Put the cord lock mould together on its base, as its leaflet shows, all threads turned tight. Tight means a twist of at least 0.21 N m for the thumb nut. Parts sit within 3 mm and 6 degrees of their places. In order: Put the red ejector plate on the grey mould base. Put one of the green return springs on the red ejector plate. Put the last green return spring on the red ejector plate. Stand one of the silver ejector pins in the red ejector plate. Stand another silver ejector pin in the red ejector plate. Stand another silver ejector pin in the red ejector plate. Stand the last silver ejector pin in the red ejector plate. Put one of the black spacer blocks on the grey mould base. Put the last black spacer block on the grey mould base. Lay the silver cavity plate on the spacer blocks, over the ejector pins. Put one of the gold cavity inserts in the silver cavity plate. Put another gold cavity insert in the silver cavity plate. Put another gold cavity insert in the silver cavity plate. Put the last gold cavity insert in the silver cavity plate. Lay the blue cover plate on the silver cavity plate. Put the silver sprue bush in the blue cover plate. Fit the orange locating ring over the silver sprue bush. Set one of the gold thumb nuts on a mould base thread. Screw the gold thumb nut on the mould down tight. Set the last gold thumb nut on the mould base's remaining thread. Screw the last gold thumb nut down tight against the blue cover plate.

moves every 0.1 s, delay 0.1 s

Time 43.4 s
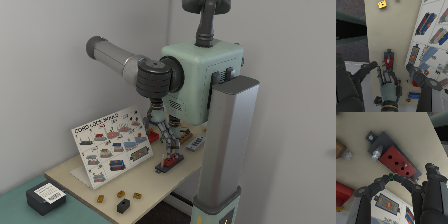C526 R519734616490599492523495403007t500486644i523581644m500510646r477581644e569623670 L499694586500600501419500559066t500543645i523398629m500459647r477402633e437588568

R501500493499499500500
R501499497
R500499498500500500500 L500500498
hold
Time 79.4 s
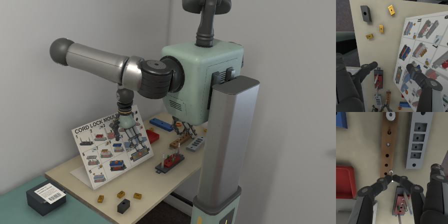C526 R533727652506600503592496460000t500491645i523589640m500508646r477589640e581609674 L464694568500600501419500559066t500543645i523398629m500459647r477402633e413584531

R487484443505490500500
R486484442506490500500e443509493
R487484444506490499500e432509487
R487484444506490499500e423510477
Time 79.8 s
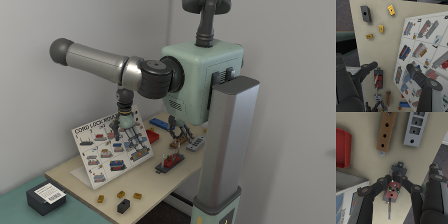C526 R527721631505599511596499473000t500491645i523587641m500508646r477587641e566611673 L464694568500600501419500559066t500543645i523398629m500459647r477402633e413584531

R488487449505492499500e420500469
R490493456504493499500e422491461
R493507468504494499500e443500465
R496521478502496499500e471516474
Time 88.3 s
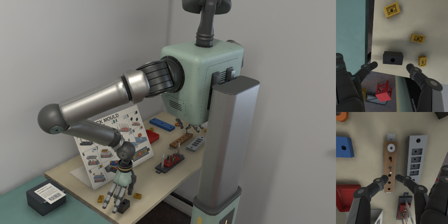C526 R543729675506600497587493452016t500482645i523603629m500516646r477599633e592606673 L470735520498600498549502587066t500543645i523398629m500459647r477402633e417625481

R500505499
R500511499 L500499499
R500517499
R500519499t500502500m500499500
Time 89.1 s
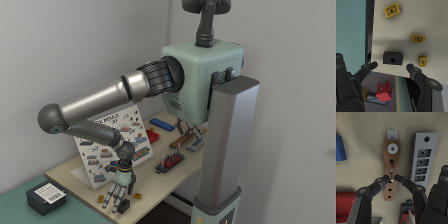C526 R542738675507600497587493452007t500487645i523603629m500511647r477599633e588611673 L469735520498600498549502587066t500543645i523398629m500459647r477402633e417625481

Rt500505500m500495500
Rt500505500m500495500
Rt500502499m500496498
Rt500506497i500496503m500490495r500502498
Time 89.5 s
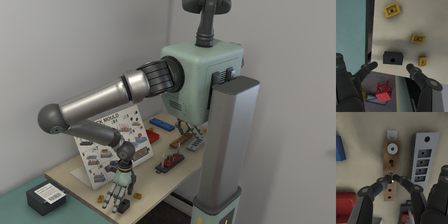C526 R542739675506600497587493452002t500490646i523603629m500509647r477599633e588611673 L469735520498600498549502587066t500543645i523398629m500459647r477402633e417625481

R500498499t500509495i500494505m500484492r500498501
R500492499t500511495i500494505m500484492r500495504
R500485499i500494505m500484492r500495504
R499483494500501500500i500494505r500496503
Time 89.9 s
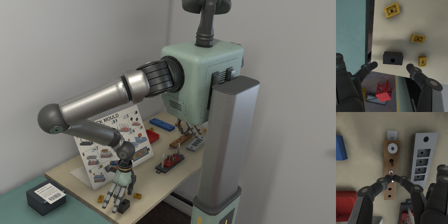C526 R542736675506600497587493452000t500491645i523596634m500508646r477592638e589610673 L469735520498600498549502587066t500543645i523398629m500459647r477402633e417625481

R496484487500502499500i500493505
R492486474501503497500i500493504r500498501
R486488463501504497500i500493504r500498501
R482488453501506496500i500493504e473503502
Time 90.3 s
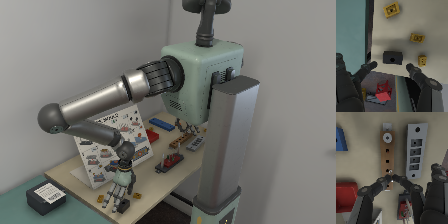C526 R540730667509600497585491448000t500490645i523589640m500508646r477589640e589608673 L470735520498600498549502587066t500543645i523398629m500459647r477402633e417625481

R482487447501507495500i500493504r500497502e464504501
R480486444501506495500i500493504r500496503e459507499
R481486444501506495500e454508496
R481486444501507495500i500497501r500499500e452508494
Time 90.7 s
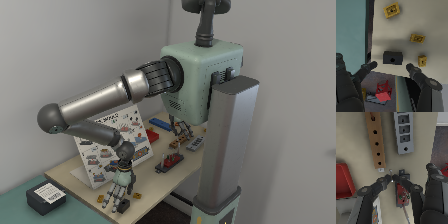C526 R530725644515599497579487441000t500490645i523581644m500508646r477587641e575610674 L469735520498600498549502587066t500543645i523398629m500459647r477402633e417625481

R481486446502507496500r500502498e448509489
R481487445502507496500e440502484
R481487446501507496500i500499501e434493478
R482490451501506496500e439490476
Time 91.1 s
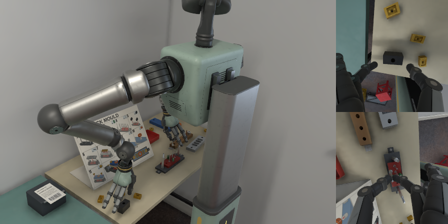C526 R521719621520598498572484432000t500490645i523579644m500508646r477583643e552613670 L469735520498600498549502587066t500543645i523398629m500459647r477402633e417625481

R486495458501505496500
R491509471501504497500
R495522481
R499529491
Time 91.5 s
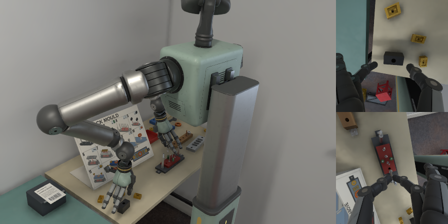C526 R514720605525597498566481427000t500491645i523578645m500508646r477583643e531613661 L469735520499600498549502587066t500543645i523398629m500459647r477402633e417625481

R501529498
R501523501
R501514500
R501509500
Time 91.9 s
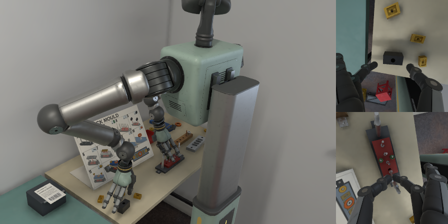C526 R514731604525597497566481427000t500490645i523578646m500508646r477583643e529621656 L469735520498600498549502587066t500543645i523398629m500459647r477402633e417625481

R501505500
R501502500
hold
hold
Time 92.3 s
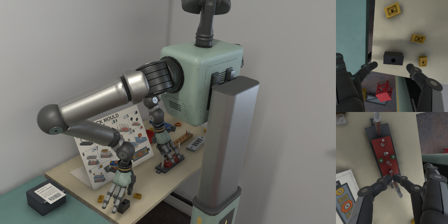C526 R514734604525597498566481427000t500490645i523578646m500508646r477583643e529623656 L469735520498600498549502587066t500543645i523398629m500459647r477402633e417625481

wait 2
R501500500500501500500
R502502500500501499500
R502503500
R501503500
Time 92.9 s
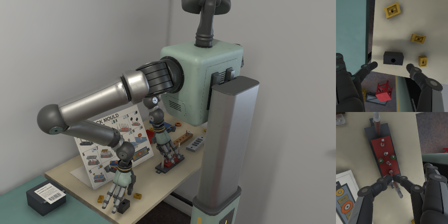C526 R514734604526597497565481427000t500490645i523578646m500508646r477583643e529624656 L469735520498600498549502587066t500543645i523398629m500459647r477402633e417625481

R500502500
R500501500
R500500500
R500500500
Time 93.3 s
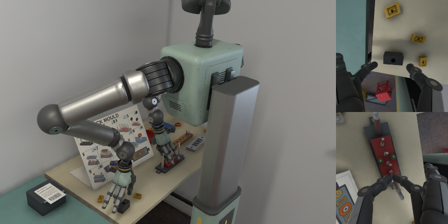C526 R514735603526596497565480427000t500490645i523578646m500508646r477583643e529624655 L469735520498600498549502587066t500543645i523398629m500459647r477402633e417625481

R499500500
R499500499
R501500500499500502500
R505500501498500507500
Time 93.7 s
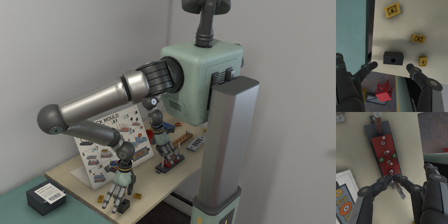C526 R513735603526597497565480427000t500490645i523578646m500508646r477583643e529624655 L469735520498600498549502587066t500543645i523398629m500459647r477402633e417625481

R508500502498500511500
R509500502498500512500
R508500501498500511500
R506501500499500508500
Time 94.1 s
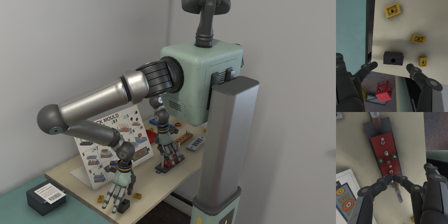C526 R515736604513599495567488427000t500490645i523578646m500508646r477583643e537624660 L469735520498600498549502587066t500543645i523398629m500459647r477402633e417625481

R503502500e506498504
R501503500
R500503500
hold
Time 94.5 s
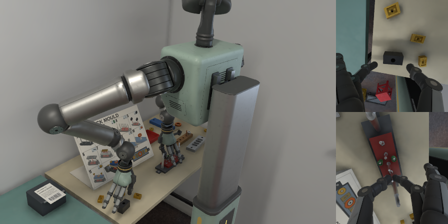C526 R516737604506600494568492427000t500490645i523578646m500508646r477583643e541624662 L469735520498600498549502587066t500543645i523398629m500459647r477402633e417625481

hold
hold
hold
hold
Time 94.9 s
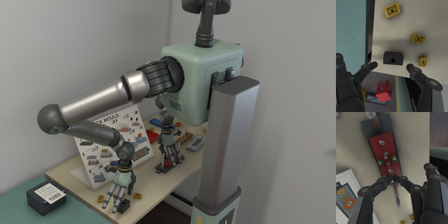C526 R516737604506600494568492427000t500491645i523578646m500508646r477583643e541624662 L469735520498600498549502587066t500543645i523398629m500459647r477402633e417625481

hold
hold
hold
R502499500t500507497m500490496r500504498 L501504500
Rt500502499m500497499r500501499 L500510501
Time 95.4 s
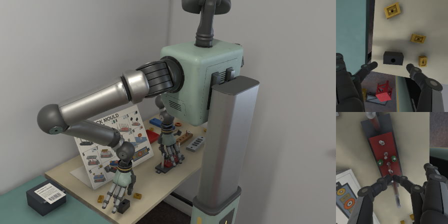C526 R516737604506600494568492427000t500491645i523578646m500508646r477583643e541624662 L469735520498600498549502587066t500543645i523398629m500459647r477402633e417625481

R501499499t500499500m500501500r500499500 L501515501
Rr500499501 L501517500t500498500m500502500
Rt500499500r500497502 L501514500t500495500m500505500
Rt500499500m500500499 L501509500t500491500
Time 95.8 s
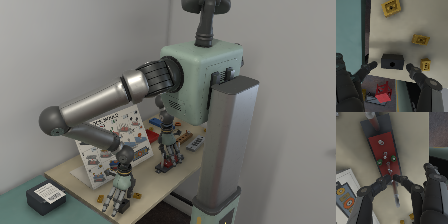C526 R516737604506600494568492427003t500489645i523578646m500510647r477583643e541624662 L469741521498600498549503587066t500543645i523398629m500459647r477402633e418628482

Rt500496500i500504498m500503500r500503498 L501504500t500495500m500505500
R501498500t500494500i500513493m500505500r500510493 Lt500495500m500505500
R501492500t500495500i500517489r500512492 Lt500502500m500505500
R501485500t500499500i500516489m500501500r500514490 Lt500496499m500506499
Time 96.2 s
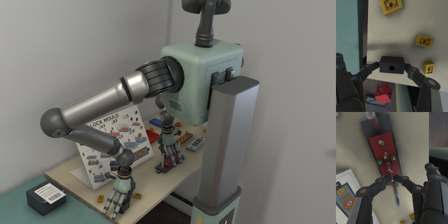C526 R516737604506600494568492427008t500486645i523582644m500512646r477585642e541624662 L469744521498600498549502587055t500537645i523398629m500465647r477402633e418629483

R501476501t500497500i500513490m500503500r500511491 Lt500486497i500504504m500519495r500498499
R503470502t500494500i500509493m500506500r500509493 Lt500476494i500506505m500531490r500502501
R509470509500501499500t500491500m500510500 Lt500475493i500506505m500534488r500505504
R517476518501503498500t500489500i500503498m500511500 Lt500475493i500506505m500535488r500506505
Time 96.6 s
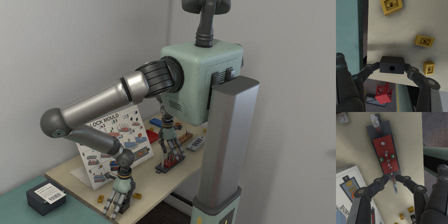C526 R517725605506600494568492427018t500481645i523600631m500517646r477601631e543616666 L469744520499600498549502587050t500535645i523402633m500467646r477403634e418629483

R524487528501504498500t500488500m500512500r500501499 Lt500476494i500506505m500534489r500507505
R530498534501505498500t500487500m500512500e539487516 Lt500478494i500507505m500533489r500506504
R535504540502506498500t500487500m500512500 Lm500532490
R536505541502506498500t500487500i500501499m500512500e556498510 Lt500480495m500531491
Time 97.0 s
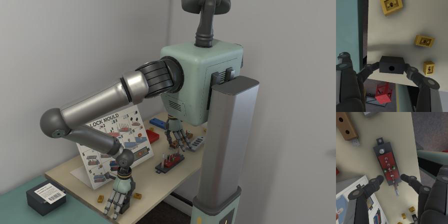C526 R526721615508600495564491423042t500470645i523602630m500529647r477602630e555611671 L469744521499600498549502587050t500534644i523407638m500467646r477411640e418629483

R524503526501504498500m500509500e541503505 Li500504502m500530491r500497498
Li500505503
R500499500501500500500 Lt500481495i500505503m500529491
Li500505503
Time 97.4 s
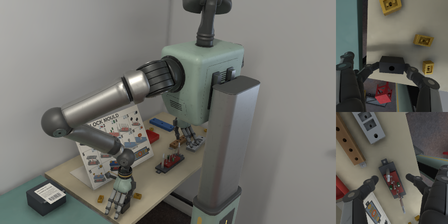C526 R537722627510599496559491420065t500458645i523602630m500541647r477602629e571611674 L469744521498600498549503587050t500534644i523414641m500467646r477415642e418629483

hold
R502500500 L501498500i500502501
R507501506500501500500 L501491500
R513503513501502499500 L502484501500499500500
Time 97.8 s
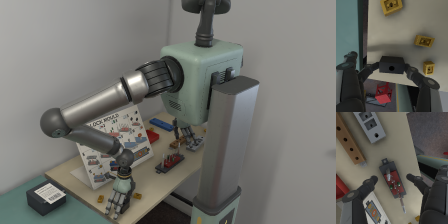C526 R536722627510599497559491420066t500458645i523602630m500541647r477602629e571611674 L469744521499600498549502587050t500534644i523418644m500467646r477414642e418629483

R523505526502504498500 L506481508501495500500
R533507537502506498500e546495500 L509482516500491500500
R539508544502507498500e556497496 L514484527500486500500
R541509546503507498500e551494494 L519485535500481500500i500501500
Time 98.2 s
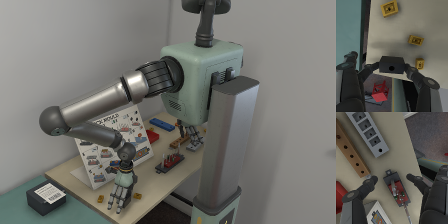C526 R546724637513599498554492416066t500458645i523602630m500541647r477602629e584609674 L471737524499600499542502591050t500534644i523418644m500467646r477414642e417628485

R540509547503507498500 L522485541500478501500
R539508547503507497500 L523485544500477501500
R539508546503507497500 L523485545500476500500i500503501e509507571
R539508545504507498500 L523485545500475500500e509492578
